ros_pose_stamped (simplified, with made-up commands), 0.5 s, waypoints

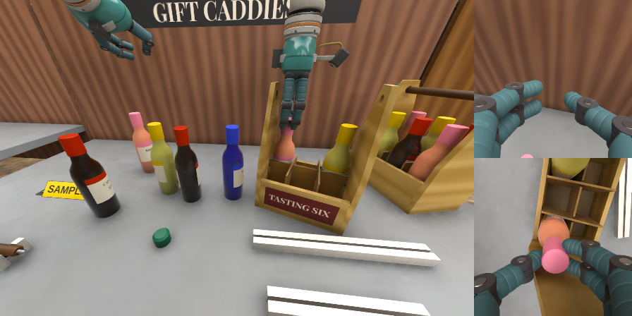R 551 -102 190, -2 0 -100, -98 18 2, 17, tips 0 -17 144, 12 17 146, -12 17 146. L 659 262 331, 91 9 -41, 10 -99 0, 22, tips 0 20 145, 12 -19 147, -12 -19 146. Base. Head 2 29. Camera 199 2 285, 88 2 -48, 3 -100 0
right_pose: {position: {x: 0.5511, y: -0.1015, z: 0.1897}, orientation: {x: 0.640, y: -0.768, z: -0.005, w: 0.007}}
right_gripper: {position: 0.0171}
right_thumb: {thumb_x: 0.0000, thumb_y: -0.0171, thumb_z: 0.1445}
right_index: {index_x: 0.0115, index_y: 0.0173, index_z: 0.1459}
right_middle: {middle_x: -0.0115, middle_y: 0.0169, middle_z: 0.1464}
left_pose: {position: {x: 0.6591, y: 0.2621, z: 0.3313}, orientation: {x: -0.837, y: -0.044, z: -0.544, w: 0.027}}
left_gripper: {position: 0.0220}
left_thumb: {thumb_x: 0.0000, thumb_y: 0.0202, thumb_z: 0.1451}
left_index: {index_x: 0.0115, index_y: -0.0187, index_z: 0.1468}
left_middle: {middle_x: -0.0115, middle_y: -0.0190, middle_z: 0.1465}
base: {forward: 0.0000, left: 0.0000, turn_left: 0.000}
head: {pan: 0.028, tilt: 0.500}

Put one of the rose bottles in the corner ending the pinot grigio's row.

right_pose: {position: {x: 0.5512, y: -0.1016, z: 0.1902}, orientation: {x: 0.640, y: -0.769, z: -0.005, w: 0.007}}
right_gripper: {position: 0.0022}
right_thumb: {thumb_x: 0.0000, thumb_y: -0.0061, thumb_z: 0.1405}
right_index: {index_x: 0.0115, index_y: 0.0083, index_z: 0.1425}
right_middle: {middle_x: -0.0115, middle_y: 0.0070, middle_z: 0.1429}
left_pose: {position: {x: 0.6588, y: 0.2622, z: 0.3314}, orientation: {x: -0.837, y: -0.044, z: -0.544, w: 0.027}}
left_gripper: {position: 0.0218}
left_thumb: {thumb_x: 0.0000, thumb_y: 0.0199, thumb_z: 0.1450}
left_index: {index_x: 0.0115, index_y: -0.0193, index_z: 0.1467}
left_middle: {middle_x: -0.0115, middle_y: -0.0192, middle_z: 0.1464}
head: {pan: 0.026, tilt: 0.500}
